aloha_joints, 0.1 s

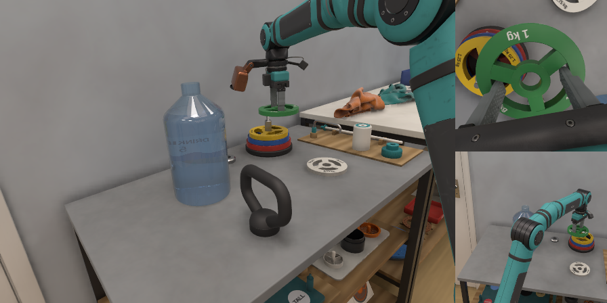R joints 1 21 77 0 82 -84, 868 -18 183, -1 0 -100, -99 13 1, 75. Base. Camera -13 358 394, 91 -20 -35, -24 -97 -7
[0.022, 0.365, 1.339, -0.001, 1.440, -1.465, 0.68, 0.000, 0.000, 0.000]

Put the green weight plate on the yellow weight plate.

[0.022, 0.490, 1.153, 0.002, 1.493, -1.543, 0.80, 0.000, 0.000, 0.000]
